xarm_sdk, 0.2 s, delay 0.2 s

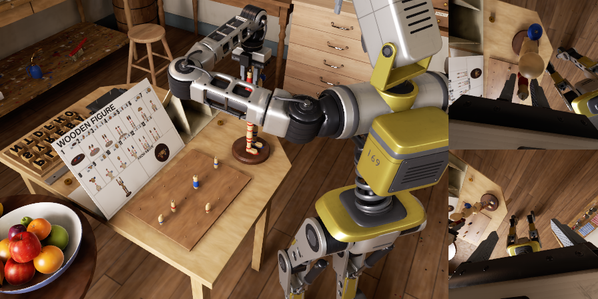R 392 -94 546, 0 0 -100, 0 -100 0, 110. L 395 227 340, 0 0 -100, -74 -68 0, 30. Base. Camera -551 577 983, 70 -20 -68, -27 -96 0
right.set_servo_cartesian([392.2, -93.9, 545.9, -180.0, 0.0, 0.0])
right.set_gripper_position(850)
left.set_servo_cartesian([395.0, 227.1, 340.1, -179.9, 0.3, -47.4])
left.set_gripper_position(232)
base.move(0.0, 0.0, 0.0)

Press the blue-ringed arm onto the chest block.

right.set_servo_cartesian([392.4, -93.9, 545.7, -180.0, 0.0, -0.1])
left.set_servo_cartesian([395.0, 227.2, 357.2, -179.9, 0.3, -47.4])
base.move(-0.2, 0.0, 0.0)
